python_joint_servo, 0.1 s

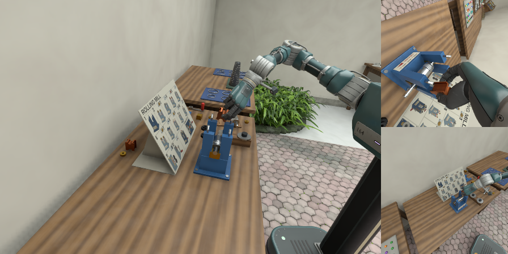R joints 119 56 -114 112 85 -47 -28, 575 -159 996, 51 -30 -80, 27 95 -18, 24, tips 16 28 124, 24 66 126, 7 67 125, -10 43 56, -22 42 51. Torso joints 615. Base. Camera 780 615 1362, -7 -87 -49, -100 4 8
arm.servo_j([2.076, 0.975, -1.996, 1.952, 1.478, -0.821, -0.493])
arm.gripper.move(0.024)
arm.move_thumb(0.016, 0.028, 0.124)
arm.move_index(0.024, 0.066, 0.126)
arm.move_middle(0.007, 0.067, 0.125)
arm.move_ring(-0.010, 0.043, 0.056)
arm.move_little(-0.022, 0.042, 0.051)
torso.move(0.615)
base.move(0.000, 0.000, 0.000)

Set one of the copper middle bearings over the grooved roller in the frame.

arm.servo_j([2.060, 0.976, -2.001, 1.959, 1.454, -0.808, -0.481])
arm.gripper.move(0.009)
arm.move_thumb(0.017, 0.052, 0.116)
arm.move_index(0.022, 0.054, 0.122)
arm.move_middle(0.006, 0.054, 0.120)
